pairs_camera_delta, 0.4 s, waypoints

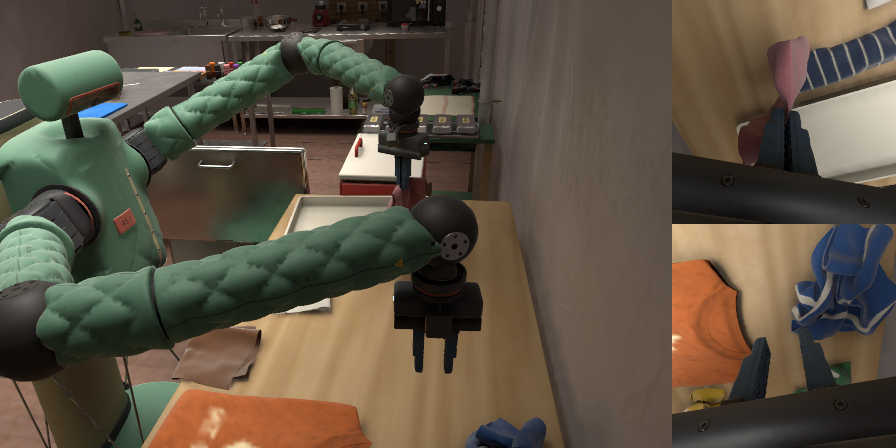R 136 192 760, 4 89 46, 99 1 -10, 29. L 159 -98 1292, 4 89 45, -80 -24 54, 3. Base. Camera 746, -4 -89 -46

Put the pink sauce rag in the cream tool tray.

R: position x=+0 y=+0 z=+0 | L: position x=+17 y=-59 z=+152 rotation rx=-1.2 ry=-23.2 rz=-11.7 grip=-3 | base forward=+0 left=+0 turn_left=+0.0
